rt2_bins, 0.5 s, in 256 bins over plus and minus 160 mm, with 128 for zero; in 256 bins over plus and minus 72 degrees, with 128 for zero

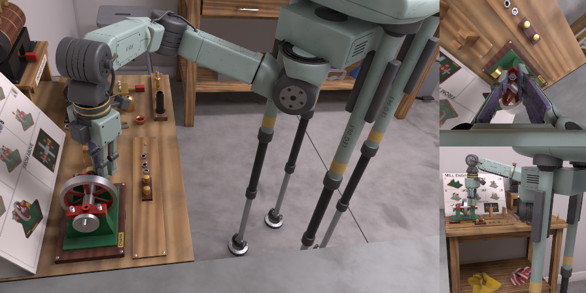R 726 -105 118, 0 0 -100, -24 97 0, 17. Base. Camera 955 425 666, -56 -51 -65, -73 68 9

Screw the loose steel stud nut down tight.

0 128 131 128 128 128 58 234 128 128 128
